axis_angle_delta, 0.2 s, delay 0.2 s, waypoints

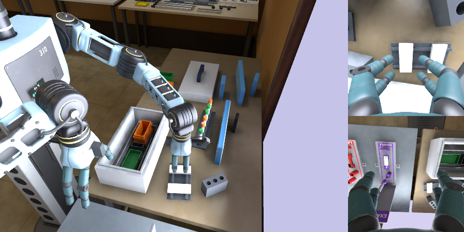R 381 -241 257, 0 0 -100, 0 100 0, 112, tips 19 -66 131, 19 66 131, -19 66 131, -19 -66 131. L 556 -10 61, -1 0 -100, 16 -99 0, 45, tips 19 31 131, 19 -31 131, -19 -31 131, -19 31 131. Base. Camera 641 -516 735, -16 73 -66, 98 21 0

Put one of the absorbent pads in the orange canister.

right position: 0.0 0.0 0.0; rotation: -0.61 -0.79 0.01 0.1
left position: -0.1 -0.1 -3.2; rotation: 0.43 0.28 -0.86 0.4; gripper: 4.6; thumb: 0.0 0.0 0.0; index: 0.0 -0.1 0.0; middle: 0.0 -0.1 0.0; ring: 0.0 0.1 0.0
